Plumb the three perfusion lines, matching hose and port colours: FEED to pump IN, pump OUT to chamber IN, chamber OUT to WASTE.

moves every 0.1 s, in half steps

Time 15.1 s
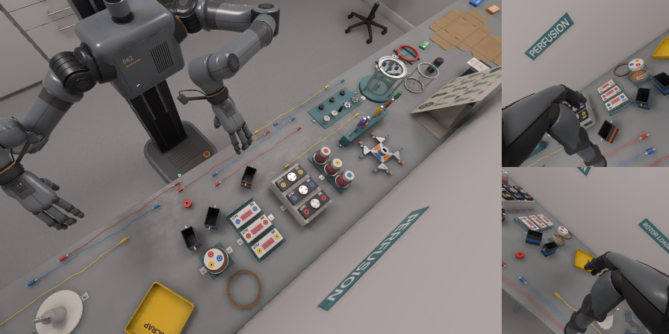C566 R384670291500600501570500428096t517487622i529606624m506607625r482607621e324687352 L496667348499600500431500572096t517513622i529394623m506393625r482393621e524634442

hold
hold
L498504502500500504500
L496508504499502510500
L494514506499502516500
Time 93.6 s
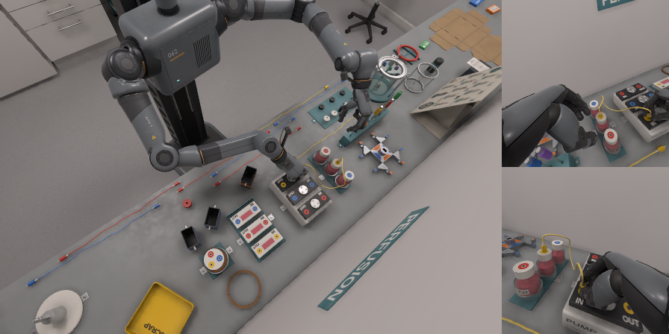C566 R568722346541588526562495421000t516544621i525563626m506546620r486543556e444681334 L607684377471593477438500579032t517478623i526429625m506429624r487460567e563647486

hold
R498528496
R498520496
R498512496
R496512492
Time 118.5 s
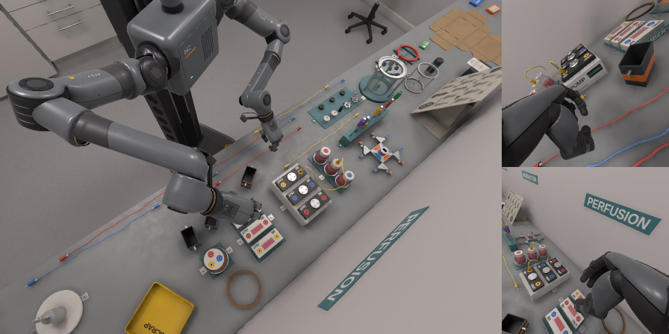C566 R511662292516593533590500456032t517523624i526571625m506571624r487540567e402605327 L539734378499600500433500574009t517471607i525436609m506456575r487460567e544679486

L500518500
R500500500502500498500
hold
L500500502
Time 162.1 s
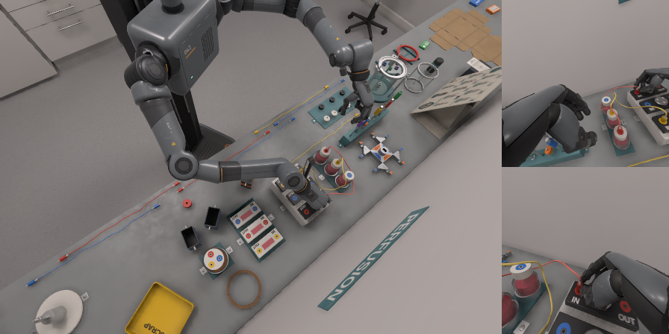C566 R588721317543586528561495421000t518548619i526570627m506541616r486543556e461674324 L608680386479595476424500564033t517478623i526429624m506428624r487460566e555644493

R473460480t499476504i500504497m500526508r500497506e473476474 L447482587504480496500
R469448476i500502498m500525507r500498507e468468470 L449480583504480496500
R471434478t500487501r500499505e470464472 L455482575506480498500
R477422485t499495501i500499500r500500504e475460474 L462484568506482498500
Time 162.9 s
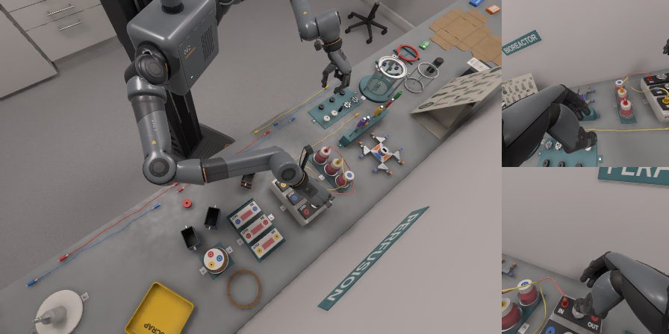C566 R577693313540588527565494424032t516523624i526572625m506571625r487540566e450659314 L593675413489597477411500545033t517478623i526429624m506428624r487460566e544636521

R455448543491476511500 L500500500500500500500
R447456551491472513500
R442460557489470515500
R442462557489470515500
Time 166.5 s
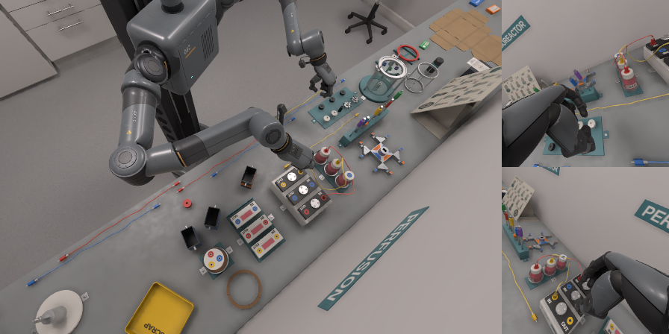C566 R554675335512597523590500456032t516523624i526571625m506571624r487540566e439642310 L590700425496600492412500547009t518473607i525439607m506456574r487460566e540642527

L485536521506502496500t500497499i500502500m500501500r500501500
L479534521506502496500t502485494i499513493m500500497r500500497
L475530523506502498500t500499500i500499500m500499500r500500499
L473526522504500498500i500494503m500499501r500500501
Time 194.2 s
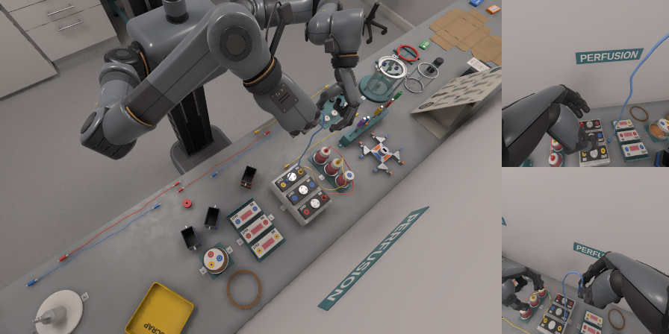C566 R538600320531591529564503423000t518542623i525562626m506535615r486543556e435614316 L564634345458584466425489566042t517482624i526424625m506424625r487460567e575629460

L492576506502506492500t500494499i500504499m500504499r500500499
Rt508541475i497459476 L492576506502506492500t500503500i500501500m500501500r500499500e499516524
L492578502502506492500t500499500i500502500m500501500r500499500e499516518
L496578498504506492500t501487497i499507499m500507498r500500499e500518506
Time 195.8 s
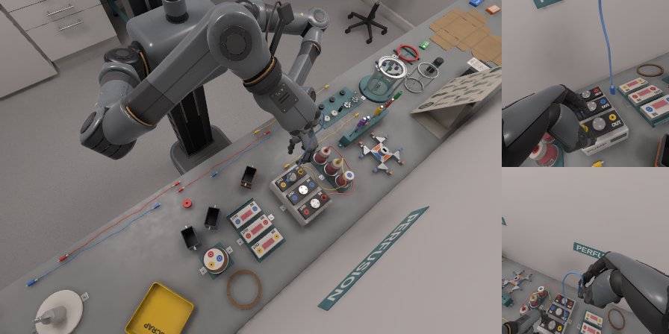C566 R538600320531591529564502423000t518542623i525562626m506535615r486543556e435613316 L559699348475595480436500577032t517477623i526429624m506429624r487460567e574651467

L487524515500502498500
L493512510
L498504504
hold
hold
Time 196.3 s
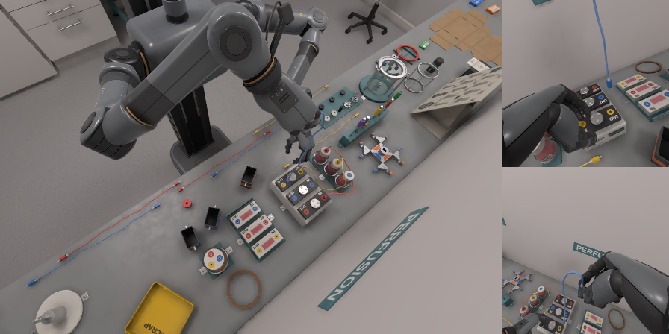C566 R538600320531591529564503423000t518542623i525562626m506535615r486543556e435614316 L557702350476595480436500577032t517477623i526429624m506429624r487460567e573653468

L499498488
L499498476498500502500
L501496458496498504500
L499492442494496506500
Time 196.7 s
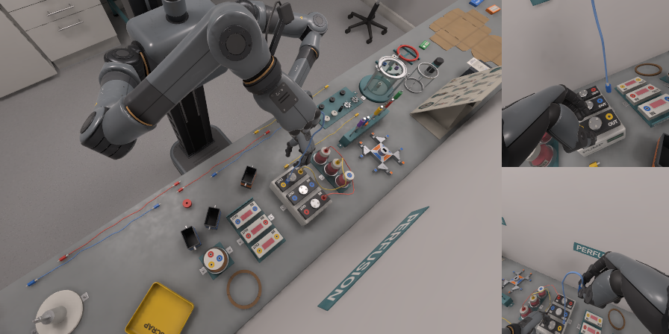C566 R538600320531591529564502423000t518542623i525562626m506535615r486543556e435614316 L557701345474594478436500577032t517477623i526429624m506429624r487460567e574655464

L498490432492496506500
Rt507540475m500496497 L496492430492496506500
L492492439494498504500
L487492453496498502500
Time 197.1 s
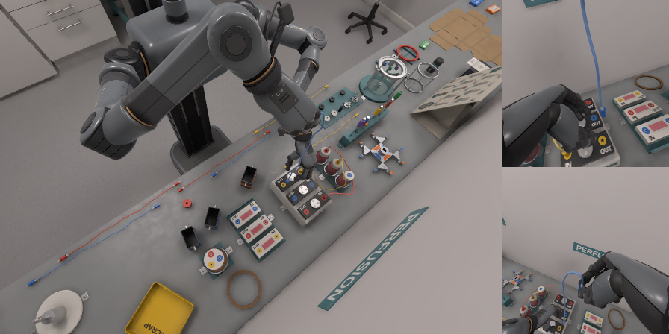C566 R538601320531591529564503423000t517542623i525562626m506535615r486543556e435614316 L556699330471592473434501575032t517477623i526429624m506429624r487460567e573660451

L482494467
L479496477
L485498487
L490500493e500496492
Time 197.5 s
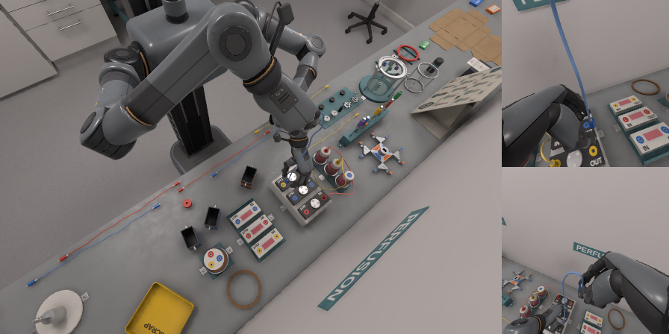C566 R538600320531591529564502423000t517542623i525562626m506534614r486543556e435614316 L552698324471592472433501575032t517477623i526429624m506429624r487460567e572662445

L494500496
hold
hold
hold
L498498502498500502500t500495500i500504500m500505500
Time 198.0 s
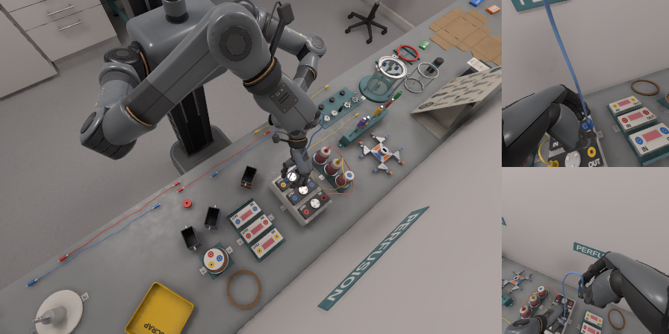C566 R538600320531591529564503423000t517542623i525562626m506534614r486543556e435614316 L552698324471591472433502575032t517477623i526429624m506429624r487460567e572661444

L498498502496500502500
Li500504500
Lt500496500i500504500m500505500
Li500504500m500505500
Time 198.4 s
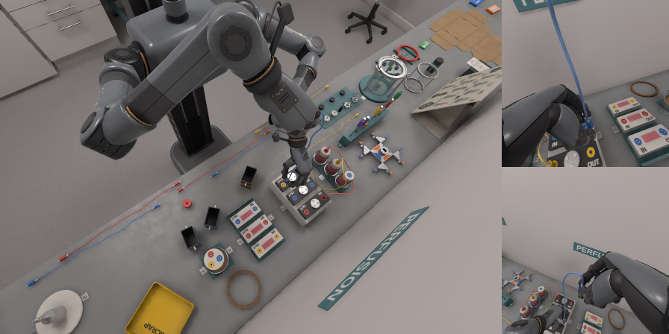C566 R538600320531591529564503423000t517542623i525562626m506534614r486543556e435614316 L551698324470591470433502574020t517472623i525434624m506436624r487460567e572662445

Lt500497500i500504500m500505500
Lt500497500i500504500m500505500
Lt500496500i500504500m500505500
Lt500496500i500504500m500505500
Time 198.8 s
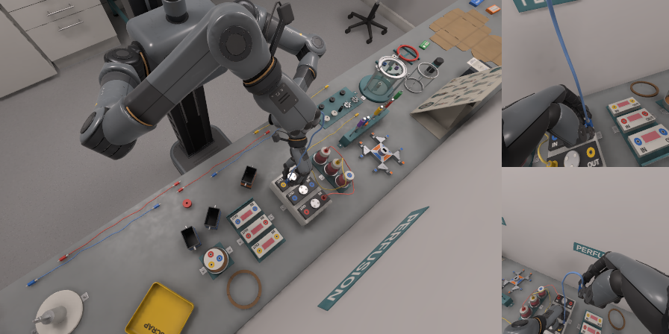C566 R538600320531591529564503423000t517542623i525562626m506534614r486543556e435614316 L551698324470591470433502574011t517468623i525439625m506442625r487460567e572662445

Lt500496500i500505500m500505500
Lt500496500i500505500m500505500
Lt500501500i500501500m500503500
Lt502481493i499509496m500507495r500500498
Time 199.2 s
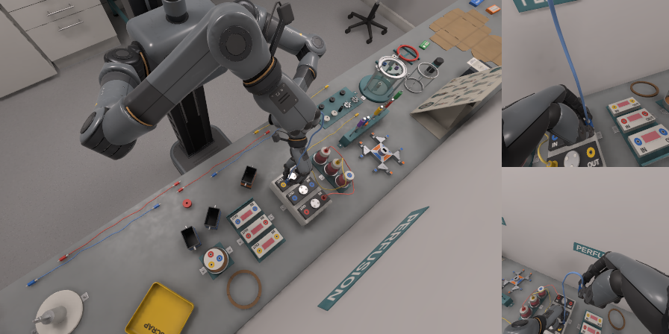C566 R538600320531591529564503423000t517542623i525562626m506534614r486543556e435614316 L551698324470591470433502574006t517467624i525442625m506447624r487460567e572662445

Lt505463481i499518491m500515490r500500497
Lt508453469i498525486m500520485
Lt509459473i498528486m500515490r500500497
Lt510460474i498530485m500515490r500500497
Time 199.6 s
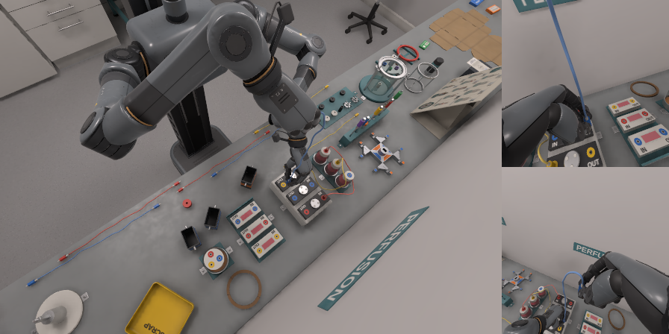C566 R538600320531591529564503423000t517542623i525562626m506534614r486543556e435614316 L551698324470591470433502574000t515458621i525439625m506453620r487460563e572662445

Li497531484r500500497
Li497532484m500516490r500500497
R500502500 L502498502t510460474r500500497
R502508500t506540475i497459477m500497497 L510496505
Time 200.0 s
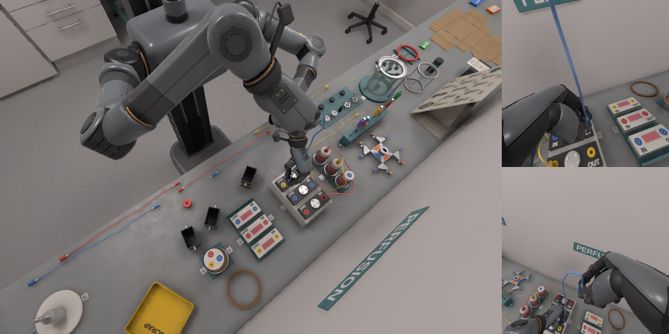C566 R538601320531591529564502423000t517542623i525562626m506534614r486543556e435614316 L552698324470591470433502575000t515459621i525440625m506454620r487460559e572662445

R506516500 L522492507t510459473i497533483r500499498
R514532499 L543486511500502500500
R520548499498502502500 L563480516
R528560500e502520494 L581474521500502500500m500516489r500499499
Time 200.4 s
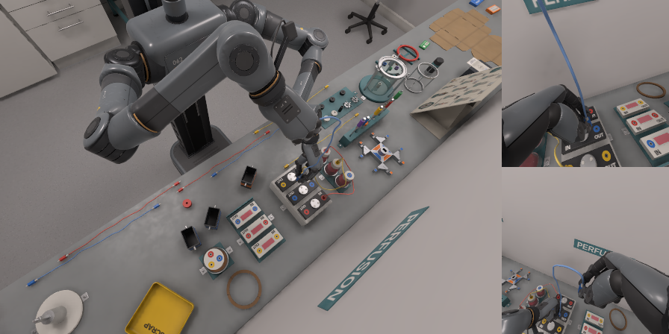C566 R541609320530591528563502423000t517543623i525562627m506534614r486543556e436617315 L563695327470591471434502575000t515459621i525440625m506455620r487459558e573658449

R530568500 L591470526
R530570500498500500500 L593470526502502498500
R528570500 L593470526
R528570498498502500500 L591470524500502500500
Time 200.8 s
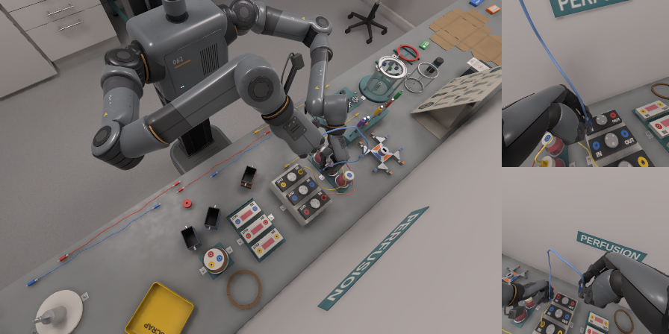C566 R548625320530591527563502423000t517543623i525562627m506534614r486543556e437623313 L583688332470591472435502576000t515459621i525440625m506455620r487458557e575651456

R528572498498502502500 L591468524500502500500
R530570500 L593468524500502498500t511458473i497534482r500499499
R530570500498502500500 L593470526500502498500
R528570498496502500500e508522500 L593470526502502500500
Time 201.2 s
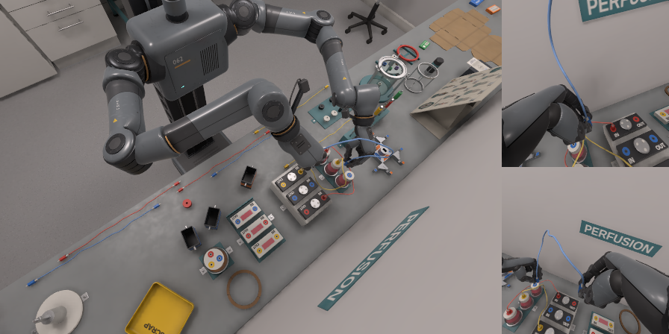C566 R554641320530592525562501422000t517543623i525562627m506534614r486543556e440630313 L604681338470591472437503577000t516459622i525440626m506455620r486457556e576646457

R528570498 L591470524502502498500e503478484
R526570498 L581482521500502498500
R526572500498502500500 L569500518500502498500
R522574499 L551530513
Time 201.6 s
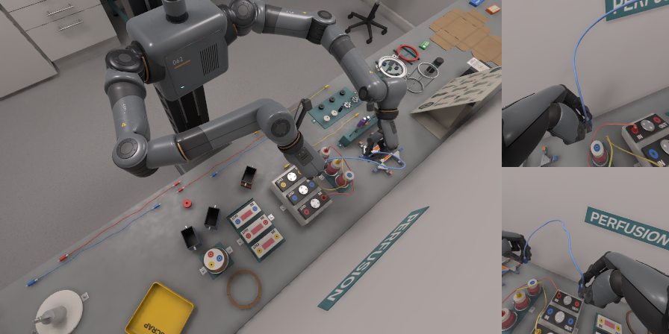C566 R560657319530593523562500421000t517543623i525562627m506534614r486543556e442636314 L621679342470592473438503579000t516459622i525440626m506455620r486457556e576644453

R516576499 L533552510t511458473i497535481m500516489
R508576498500500500500 L514576505
R502574498 L502588500
R500570500 L498586500
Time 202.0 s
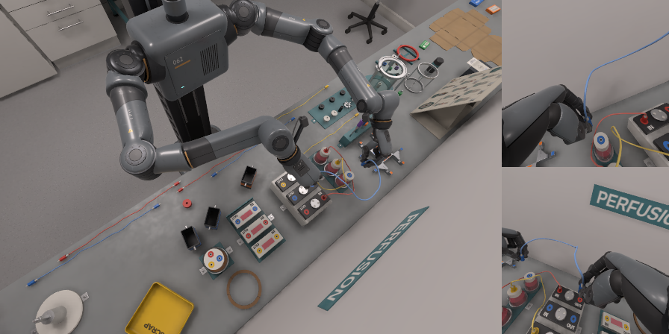C566 R562674319529593523562500421000t517543623i525562627m506534614r486543556e443645314 L624697343470592473438502579000t516460622i525440626m506456620r486457556e575650451

R500560500e498524502 L498574500500500500500
R500548500e498518502 L500558500
R498534500e498510500 L500542500
R498524500e498508500 L500522502
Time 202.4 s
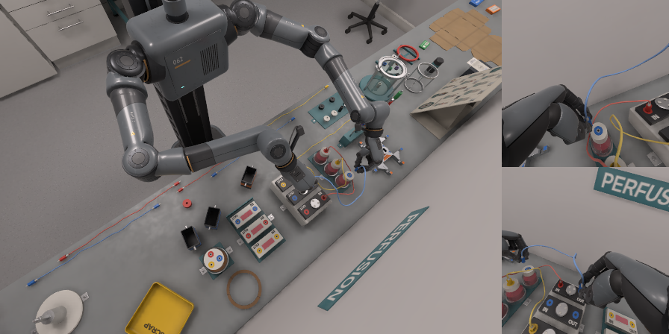C566 R562684319529593523562500421000t517543623i525562627m506534614r486543556e442649314 L624708343470592474438502579000t516460622i525440626m506456620r486457556e574656449

R500512500e504508502 L500510502
L500504502
hold
Lt511457473i497536480
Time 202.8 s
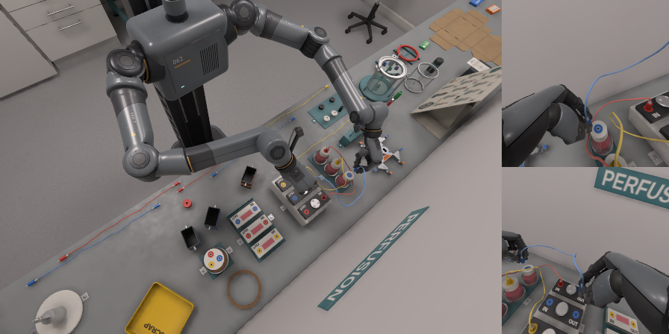C566 R562685319530593523562500421000t517543623i525562627m506534614r486543556e442650315 L624709343470592473438502579000t516460622i525440626m506456620r486457556e574656449

hold
R498500500 L498498498
L492502496498502498500
L486508493
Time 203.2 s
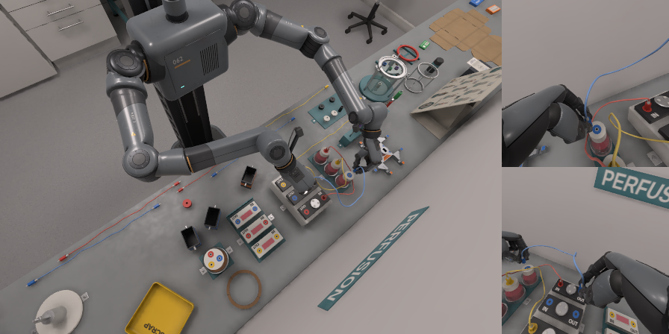C566 R562685319530593523562500421000t517543623i525562627m506534614r486543556e441650315 L623710342471592473439503579000t516460622i525440626m506456620r486457556e574656449

L485512491498500496500
L485512489496500496500
L488512493
L494512498498500498500
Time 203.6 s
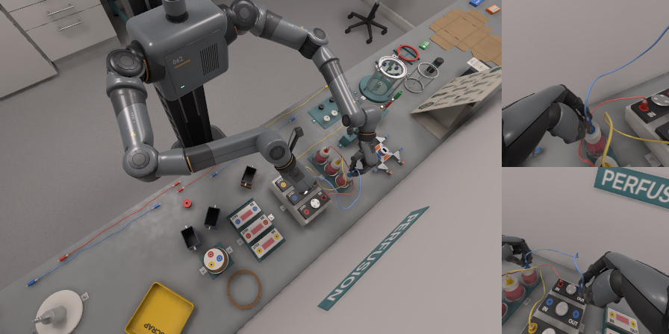C566 R562685319530593523562500421000t517543623i525562627m506534614r486543556e441650315 L620713340473592472439506579000t516460622i525440626m506456620r486457556e573658450

L498512500
L500514500
L500514502
L498520504
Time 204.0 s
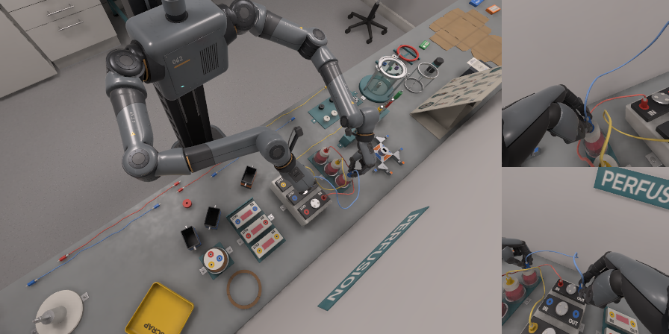C566 R562684319530593523562500421000t517543623i525562627m506534614r486543556e441650315 L620714340473592470439508579000t516459622i525440626m506457620r486457556e573659450

L498528502t511457473i497537480m500516489
L498534502
R504502498500500502500 L498540504
L500542504t508457470i497535483m500509493
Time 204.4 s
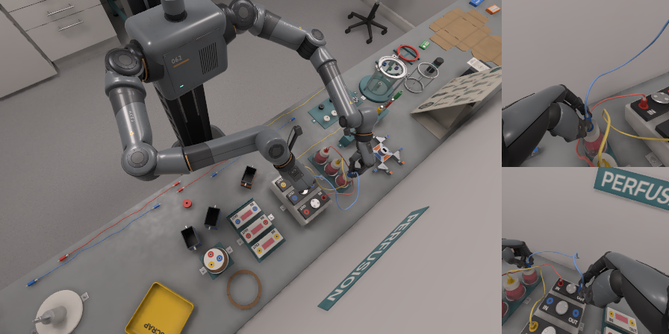C566 R561684320530593523562500421000t517543623i525562627m506534614r486543556e442650315 L620715341474592469439509579000t518455621i525436627m506467614r486457556e573660450

hold
L500540500
hold
Lt508463473i497539482m500504497
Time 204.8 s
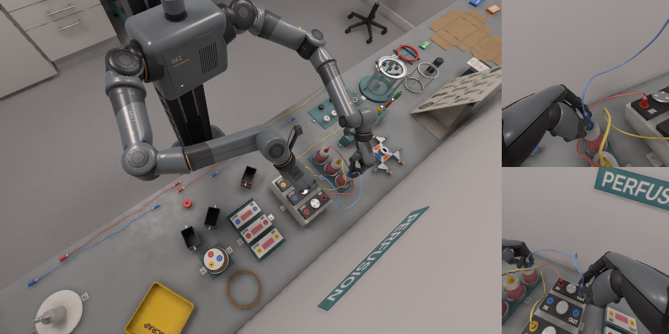C566 R561684320529593523562500421000t517543623i525562627m506534614r486543556e442650315 L620715341474591469439509578000t517452620i525434627m506466614r486457556e573660451

R506504494
hold
hold
Lt508462473i497540482m500505497
